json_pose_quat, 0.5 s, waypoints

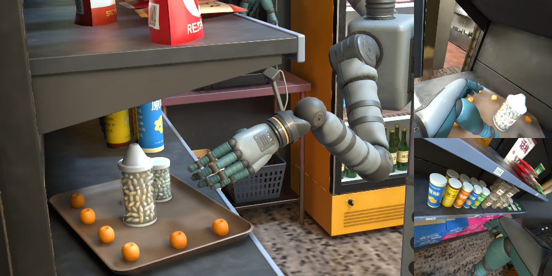R 380 45 299, 0 0 -100, 100 0 0, 96, tips 15 -12 123, 21 106 124, 4 106 125, -13 107 122, -28 104 102. L 185 668 139, 85 20 -49, 19 -98 -7, 96, tips 15 9 124, 21 -101 126, 4 -103 125, -13 -103 121, -27 -99 105. Camera -394 1611 538, 50 -81 -30, -86 -51 -4
{"right": {"position": [0.380, 0.045, 0.299], "rotation": [0.000, -0.707, -0.707, 0.001], "gripper": 0.096, "thumb": [0.015, -0.012, 0.123], "index": [0.021, 0.106, 0.124], "middle": [0.004, 0.106, 0.125], "ring": [-0.013, 0.107, 0.122], "little": [-0.028, 0.104, 0.102]}, "left": {"position": [0.185, 0.668, 0.139], "rotation": [0.079, -0.862, -0.065, -0.497], "gripper": 0.096, "thumb": [0.015, 0.009, 0.124], "index": [0.021, -0.101, 0.126], "middle": [0.004, -0.103, 0.125], "ring": [-0.013, -0.103, 0.121], "little": [-0.027, -0.099, 0.105]}}

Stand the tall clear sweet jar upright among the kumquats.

{"left": {"position": [0.186, 0.669, 0.137], "index": [0.021, -0.103, 0.126], "ring": [-0.013, -0.104, 0.122], "little": [-0.028, -0.102, 0.103]}}
